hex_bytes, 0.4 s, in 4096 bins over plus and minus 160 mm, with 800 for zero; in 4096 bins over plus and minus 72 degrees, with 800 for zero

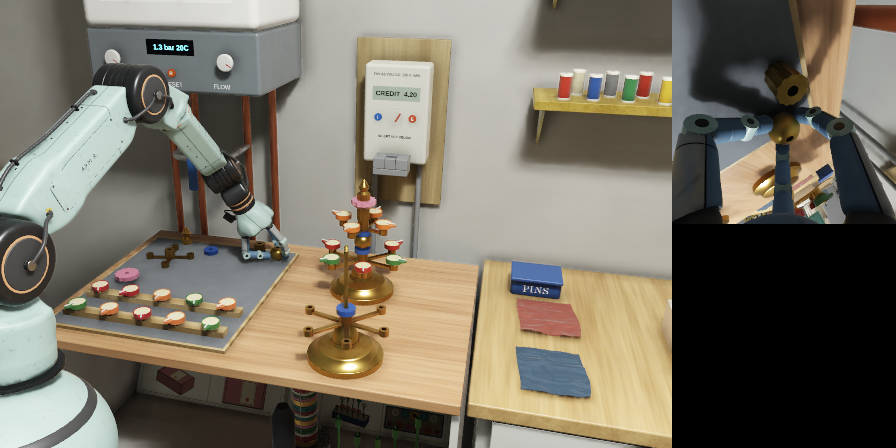R -142 650 1415, 45 87 20, 80 -49 33, 30, tips 0 -22 133, 20 10 149, -22 10 149. Base. Camera 676, 0 38 93, 100 0 0

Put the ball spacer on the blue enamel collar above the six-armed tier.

7788B36C78067F081DE57800800800800800800800800800800800800
